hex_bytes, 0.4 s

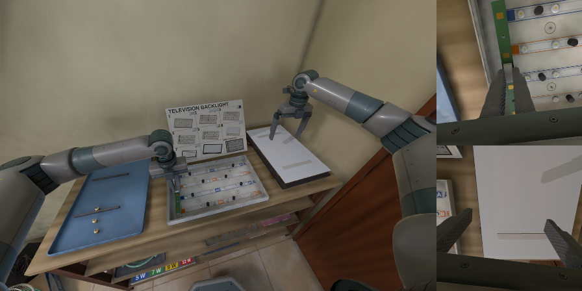R 327 436 571, 0 100 0, 99 0 14, 128. L -182 559 354, 0 100 0, 97 0 25, 13. Base. Camera 610, 0 66 75, 100 0 0

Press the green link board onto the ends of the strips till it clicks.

8008008008008008000008047F180B800800800FFF800800800
